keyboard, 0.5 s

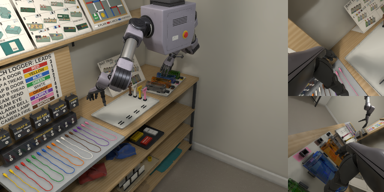R 189 962 2154, -19 98 10, -45 1 -89, 96, tips 15 -9 124, 26 102 125, 5 105 125, -16 105 122, -39 99 105. L -308 856 1488, 0 100 0, 68 0 -73, 96, tips 15 12 123, 26 -105 124, 5 -106 125, -16 -106 122, -40 -102 103. Base. Camera 1060, -1 49 87, 100 2 0

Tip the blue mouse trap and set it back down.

R> a1 f43 w1 k2 l4 x40 thumb 0 17 0 index -1 -18 0 middle 0 -18 0 ring 1 -18 0 little 3 -15 4
